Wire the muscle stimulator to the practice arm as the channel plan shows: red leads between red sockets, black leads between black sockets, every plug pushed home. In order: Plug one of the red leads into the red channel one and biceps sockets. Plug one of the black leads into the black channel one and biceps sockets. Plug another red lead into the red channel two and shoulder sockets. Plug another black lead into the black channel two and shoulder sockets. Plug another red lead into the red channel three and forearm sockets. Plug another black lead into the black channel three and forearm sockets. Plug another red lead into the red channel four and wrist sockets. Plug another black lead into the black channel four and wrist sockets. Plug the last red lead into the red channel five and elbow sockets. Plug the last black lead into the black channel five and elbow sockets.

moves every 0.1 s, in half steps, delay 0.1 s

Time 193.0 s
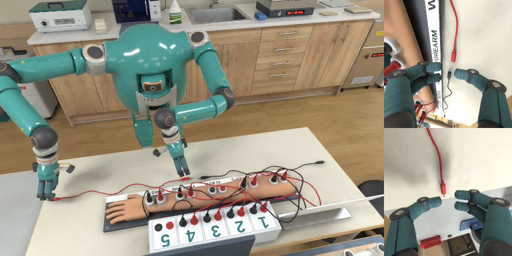C542 R368685362482595474518478404021t500480630i512519631m488519630e330600426 L488678384526595482484523596021t500519629i512482631m488481631e529638443

R500536500
R501526503
R502516501
hold
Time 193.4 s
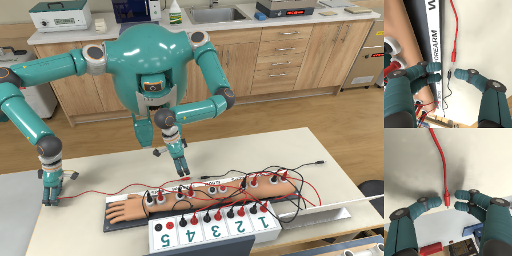C542 R368693362482595474518478404021t500480630i512519631m488519630e332603423 L488678384526595482484523596021t500519629i512482631m488481631e529638443

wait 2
R498502499
R498506499
R498506499t500504500i500495500m500495500
hold
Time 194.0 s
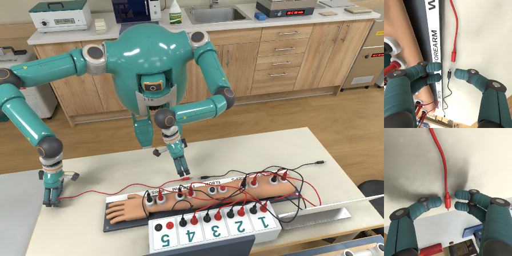C542 R368694362482595474518478404020t500481629i512519631m488519630e332603423 L488678384526595482484523596021t500519629i512482631m488481631e529638443

Rt500504501i500495500m500495500
Rt500503501i500495500m500495500
Rt500503500i500495500m500495500
Rt500503500i500495500m500495500
